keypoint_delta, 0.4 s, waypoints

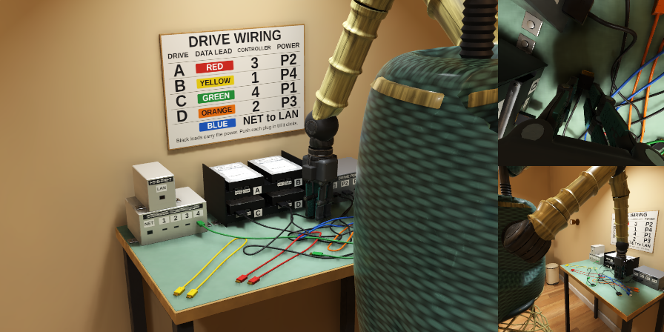R 165 594 1471, -3 100 -2, 64 0 -77, 23. Base. Camera 619, -1 30 95, 100 3 0

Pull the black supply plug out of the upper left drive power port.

R499508501495500505508500489 B500500500
